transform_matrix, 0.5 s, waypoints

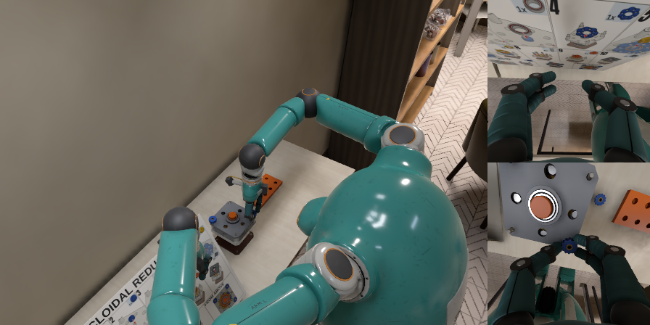R 366 -6 125, -1 0 -100, 31 -95 0, 16, tips 0 -18 146, 12 15 147, -12 15 147. L 313 322 218, -1 -1 -100, -1 -100 1, 39, tips 0 29 145, 12 -27 147, -12 -27 147. Base. Camera -82 642 1082, 43 -59 -69, -82 -58 -2
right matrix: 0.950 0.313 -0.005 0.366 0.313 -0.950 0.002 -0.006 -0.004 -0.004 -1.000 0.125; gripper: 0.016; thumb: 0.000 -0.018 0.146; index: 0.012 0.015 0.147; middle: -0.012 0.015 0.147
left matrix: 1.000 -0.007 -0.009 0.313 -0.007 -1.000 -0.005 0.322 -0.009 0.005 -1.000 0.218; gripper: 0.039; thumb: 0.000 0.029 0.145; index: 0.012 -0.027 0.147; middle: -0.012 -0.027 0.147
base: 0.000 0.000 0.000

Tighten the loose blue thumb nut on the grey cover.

right matrix: 0.975 0.224 -0.005 0.366 0.224 -0.975 0.003 -0.006 -0.004 -0.004 -1.000 0.126; gripper: 0.001; thumb: 0.000 -0.014 0.144; index: 0.012 0.012 0.146; middle: -0.012 0.013 0.146
left matrix: 1.000 -0.007 -0.008 0.313 -0.007 -1.000 -0.005 0.322 -0.008 0.006 -1.000 0.218; middle: -0.012 -0.026 0.146
